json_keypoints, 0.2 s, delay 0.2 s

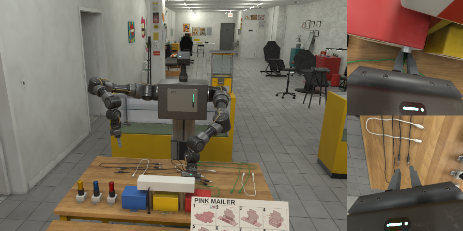R 420 -387 204, -5 13 -99, 94 34 0, 24. L 695 88 39, 42 0 -91, 0 -100 0, 11. Base. Camera 2122 131 943, -95 -9 -30, -10 100 0
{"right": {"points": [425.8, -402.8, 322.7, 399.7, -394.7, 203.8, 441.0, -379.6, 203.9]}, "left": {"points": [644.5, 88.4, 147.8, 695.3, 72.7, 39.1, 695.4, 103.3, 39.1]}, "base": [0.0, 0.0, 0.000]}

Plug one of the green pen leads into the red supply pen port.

{"right": {"points": [424.8, -402.5, 323.2, 398.8, -394.4, 204.3, 440.1, -379.3, 204.4]}, "left": {"points": [642.9, 88.7, 148.9, 693.5, 65.8, 40.1, 693.6, 111.3, 40.1]}, "base": [-0.2, 0.0, 0.000]}
